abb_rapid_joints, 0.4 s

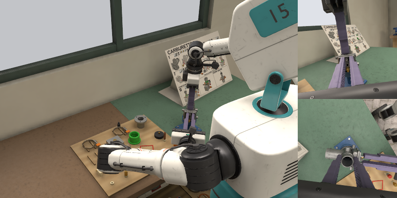R joints 113 16 -121 75 -61 74 -3, 536 -101 142, 0 1 -100, -78 62 0, 34. L joints 65 28 -114 113 -49 -60 -66, 487 -66 116, 78 -63 -1, -63 -78 0, 12. Torso joints 388. Base. Camera -355 613 914, 73 -41 -55, -49 -87 1
T_ROB_R: MoveAbsJ [113.3,16.2,-121.1,75.4,-60.9,74.1,-2.6], vmax, fine, tool0;
T_ROB_R: g_MoveTo 34.3;
T_ROB_L: MoveAbsJ [65.2,28.3,-113.6,113.3,-48.6,-59.9,-66.2], vmax, fine, tool0;
T_ROB_L: g_MoveTo 12.4;
Set_torso [387.6];
Set_base [0.0,0.0,0.0];

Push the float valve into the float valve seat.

T_ROB_R: MoveAbsJ [113.4,16.2,-121.1,75.6,-61.0,74.1,-2.6], vmax, fine, tool0;
T_ROB_R: g_MoveTo 0.1;
T_ROB_L: MoveAbsJ [64.7,28.1,-113.6,114.0,-48.5,-60.8,-67.2], vmax, fine, tool0;
T_ROB_L: g_MoveTo 12.5;
Set_base [-0.1,-0.1,0.0];
